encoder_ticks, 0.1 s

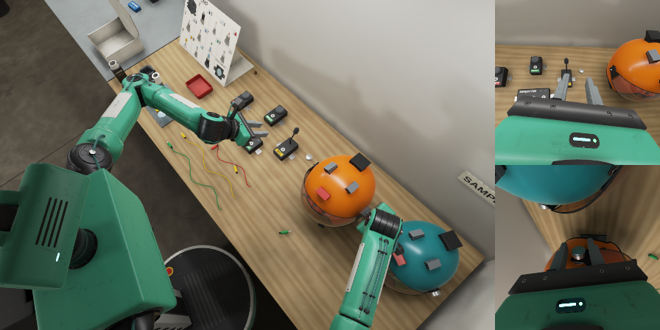R joints 64 29 -68 72 70 -68 -67, 755 -149 157, 26 29 -92, -92 -20 -32, 39. L joints 52 57 -58 132 -151 81 67, 575 249 300, 76 0 -65, 0 -100 0, 33. Torso joints 742. Base. Camera 367 -309 1205, 10 45 -89, 89 -44 -12
2776,2377,1279,2870,2844,1269,1287,39,2637,2701,1384,3555,324,2971,2807,33,742,0,0,2048

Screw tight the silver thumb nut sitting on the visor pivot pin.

2679,2457,1299,3022,2636,1513,1370,39,2637,2701,1384,3554,325,2971,2807,33,742,0,0,2048
